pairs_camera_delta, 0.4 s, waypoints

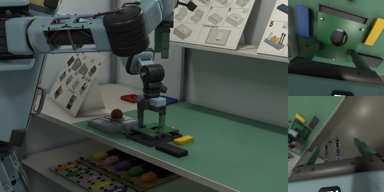R 50 -131 1362, -2 97 23, 13 24 -96, 110. L 26 118 1782, -3 97 25, 68 20 -71, 103. Base. Camera 1362, 2 -97 -23

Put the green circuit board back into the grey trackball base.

R: position x=+0 y=+0 z=+0 rotation rx=-0.1 ry=+0.0 rz=+0.1 | L: position x=+0 y=+7 z=+2 rotation rx=-0.5 ry=-0.5 rz=-0.2 grip=-5 | base forward=+0 left=+0 turn_left=+0.0
